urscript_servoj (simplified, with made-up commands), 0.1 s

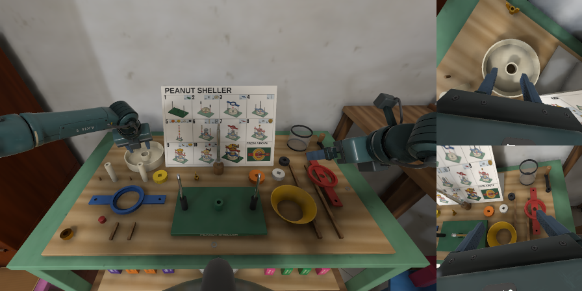R joints 94 81 -94 132 -121 58 49, 460 -285 235, 67 13 -73, 19 -98 0, 110. L joints 88 36 -108 67 -107 58 62, 649 295 90, 39 15 -91, 35 -94 0, 49. Torso joints 372. Base. Head 0 40. Camera 114 0 549, 77 0 -64, 0 -100 0
right: servoj([1.6330, 1.4162, -1.6337, 2.3054, -2.1033, 1.0185, 0.8608])
right: rq_move(0)
left: servoj([1.5342, 0.6211, -1.8844, 1.1752, -1.8697, 1.0101, 1.0779])
left: rq_move(141)
set_torso([0.372])
set_base([0.000, 0.000, 0.0000])
set_head([0.0008, 0.6984])

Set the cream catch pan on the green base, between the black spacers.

left: servoj([1.5371, 0.6285, -1.8846, 1.2105, -1.8791, 1.0074, 1.0757])
set_head([0.0023, 0.6994])
